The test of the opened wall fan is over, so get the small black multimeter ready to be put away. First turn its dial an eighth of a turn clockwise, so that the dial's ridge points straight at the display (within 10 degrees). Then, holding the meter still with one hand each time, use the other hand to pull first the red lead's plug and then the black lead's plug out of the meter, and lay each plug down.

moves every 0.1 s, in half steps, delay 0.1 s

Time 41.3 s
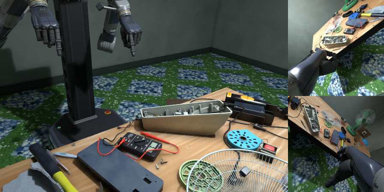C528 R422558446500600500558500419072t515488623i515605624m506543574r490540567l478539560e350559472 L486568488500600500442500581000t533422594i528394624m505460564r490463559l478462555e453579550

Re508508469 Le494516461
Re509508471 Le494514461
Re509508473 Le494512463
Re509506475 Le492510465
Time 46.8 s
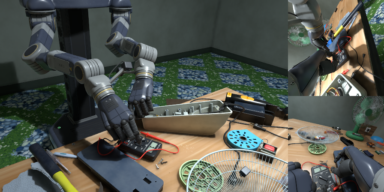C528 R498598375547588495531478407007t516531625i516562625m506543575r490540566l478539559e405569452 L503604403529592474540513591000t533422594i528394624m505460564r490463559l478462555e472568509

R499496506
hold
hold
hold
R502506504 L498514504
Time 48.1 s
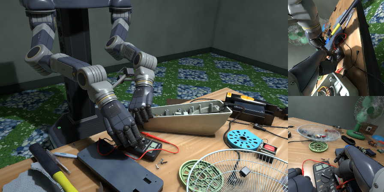C528 R500603376547588495531478407007t516531625i516562625m506543575r490540566l478539559e407571453 L504612404528592473540515591000t533422594i527389622m505460564r490463559l478462555e471573510

L504536515506500499500i503501498
L503534510i503505499
hold
Li504509501
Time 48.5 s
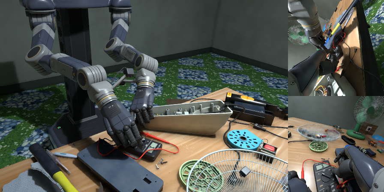C528 R500604376547588495531478407007t516531625i516562625m506543575r490540566l478539559e407571453 L505613405527592471539517590000t533422594i527381616m505460564r490462557l478462554e471575511

Li504512503
Lt499500501i504511505r500500502
Li504513506
Li505515507
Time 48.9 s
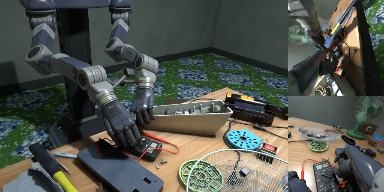C528 R500604376547588495531478407007t516531625i516562625m506543575r490540566l478539559e407571453 L505614405527592471539517591000t533422594i527380614m505460564r490462559l478462555e471575511

R500500500 L497522508i505516507
Li504520508
R502500500 Li505521508
Lt500500499i505520508
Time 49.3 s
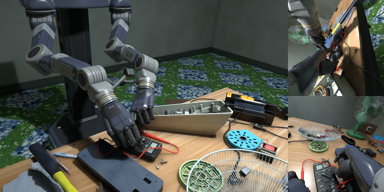C528 R500604376547588495531478407007t516531625i516562625m506543575r490540566l478539559e407571453 L505614405527592471539518591000t532422595i528380615m505460564r490462559l478462555e470576511

Li505522508
Li504522508
Li504523509
R500502504 L497526510i504523509
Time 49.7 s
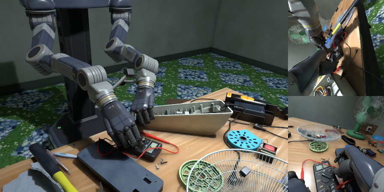C528 R500604376547588495531478407007t516531625i516562625m506543575r490540566l478539559e407571453 L505613405527592470538518591000t532422594i529382617m505460564r490462559l478462555e470576511

R499508506 L497526508i504523508
R499514506 L495528506i504524508
R499514506
R497508508 L495530507i503523507
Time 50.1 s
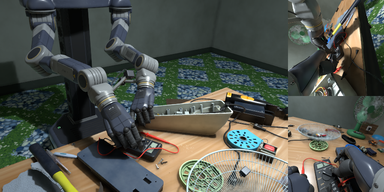C528 R500606377547588495531478407007t516531625i516562625m506543575r490540566l478539559e407572453 L505613404527592470538519590000t532422594i530384619m505460564r490462559l478462555e471575511

R495504509 L495530506i503525507
R492502513 Li502526507
R492502513 L495532506i502526507
R493502511t499498500 Li501526507
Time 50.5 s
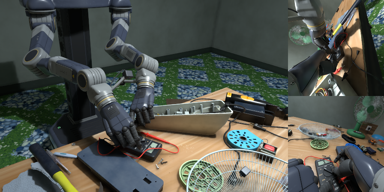C528 R498606379547588494531478407005t516533624i516562625m506543575r490540566l478539559e404574453 L504612403526591469538519590000t532422594i530387620m505460564r490462559l478462555e471574511

R495502509 L495534507i501525506
R497502506t499497500
R498502504
R498498500
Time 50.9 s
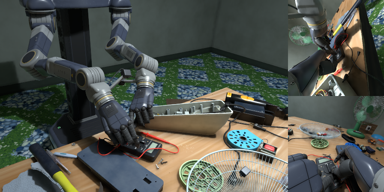C528 R497606381547588495531478407007t515531624i516562625m506543575r490540566l478539559e401576453 L504612403526591469539520590000t532422594i530390621m505460564r490462559l478462555e472574511

R496490496
R494486497502504500500
R490486503508512501500t500500501e495486493 L497536510i501524505
R485488508512520503500
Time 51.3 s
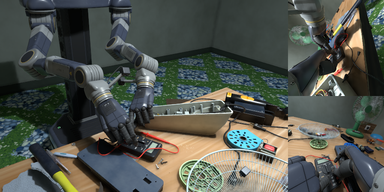C528 R496604380547588495528480406007t515530624i516562625m506543575r490540566l478539559e400576452 L504612403526591469539520590000t532422594i530390621m505460564r490462559l478462555e472574511

R481494510514522504500
R481500510514522504500 Li500524504
R481502510514520504500
R485506510512518503500 Li500523504
